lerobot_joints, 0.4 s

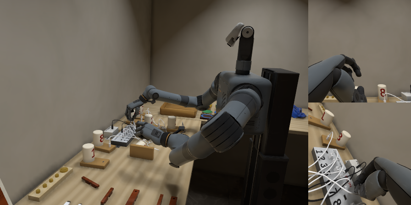R joints 14 49 -11 106 48 -60 0, 622 -325 104, 16 -2 -99, 91 39 14, 0, tips 16 40 123, 24 51 124, 6 55 124, -14 43 56. L joints 54 78 -99 125 -63 -60 170, 502 85 183, 63 -62 -47, -70 -20 -68, 12, tips 17 -26 108, 26 -67 109, 6 -44 75, -13 -40 66. Torso joints 695. Base. Camera 357 1090 607, 8 -96 -26, -100 -9 3
{"right_j1.pos": 14.2, "right_j2.pos": 48.9, "right_j3.pos": -10.9, "right_j4.pos": 105.5, "right_j5.pos": 47.8, "right_j6.pos": -60.1, "right_j7.pos": 0.1, "right_grip.pos": 0, "right_thumb_x.pos": 16.4, "right_thumb_y.pos": 40.3, "right_thumb_z.pos": 123.0, "right_index_x.pos": 23.8, "right_index_y.pos": 51.1, "right_index_z.pos": 124.3, "right_middle_x.pos": 5.6, "right_middle_y.pos": 55.4, "right_middle_z.pos": 124.3, "right_ring_x.pos": -13.6, "right_ring_y.pos": 42.9, "right_ring_z.pos": 56.1, "left_j1.pos": 54.0, "left_j2.pos": 77.6, "left_j3.pos": -98.8, "left_j4.pos": 125.0, "left_j5.pos": -63.5, "left_j6.pos": -59.7, "left_j7.pos": 170.0, "left_grip.pos": 13, "left_thumb_x.pos": 17.3, "left_thumb_y.pos": -26.3, "left_thumb_z.pos": 107.7, "left_index_x.pos": 25.7, "left_index_y.pos": -66.5, "left_index_z.pos": 109.0, "left_middle_x.pos": 5.6, "left_middle_y.pos": -43.6, "left_middle_z.pos": 74.8, "left_ring_x.pos": -13.1, "left_ring_y.pos": -40.0, "left_ring_z.pos": 66.5, "t1.pos": 694.6, "forward.pos": 0.0, "left.pos": 0.0, "turn_left.pos": 0.0}

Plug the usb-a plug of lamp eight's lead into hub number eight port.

{"right_j1.pos": 13.0, "right_j2.pos": 47.7, "right_j3.pos": -12.2, "right_j4.pos": 103.7, "right_j5.pos": 46.1, "right_j6.pos": -56.8, "right_j7.pos": -1.5, "right_grip.pos": 0, "right_thumb_x.pos": 20.6, "right_thumb_y.pos": 68.0, "right_thumb_z.pos": 109.2, "right_index_x.pos": 22.9, "right_index_y.pos": 36.7, "right_index_z.pos": 117.5, "right_middle_x.pos": 5.6, "right_middle_y.pos": 39.4, "right_middle_z.pos": 115.3, "right_ring_x.pos": -13.4, "right_ring_y.pos": 43.0, "right_ring_z.pos": 56.1, "left_j1.pos": 53.9, "left_j2.pos": 77.5, "left_j3.pos": -98.8, "left_j4.pos": 125.0, "left_j5.pos": -63.5, "left_j6.pos": -59.7, "left_j7.pos": 170.0, "left_grip.pos": 13, "left_thumb_x.pos": 17.2, "left_thumb_y.pos": -26.2, "left_thumb_z.pos": 107.7, "left_index_x.pos": 25.8, "left_index_y.pos": -66.4, "left_index_z.pos": 108.9, "left_middle_x.pos": 5.6, "left_middle_y.pos": -43.7, "left_middle_z.pos": 74.1, "left_ring_x.pos": -13.3, "left_ring_y.pos": -40.1, "left_ring_z.pos": 65.8, "t1.pos": 694.7, "forward.pos": 0.0, "left.pos": 0.0, "turn_left.pos": 0.0}
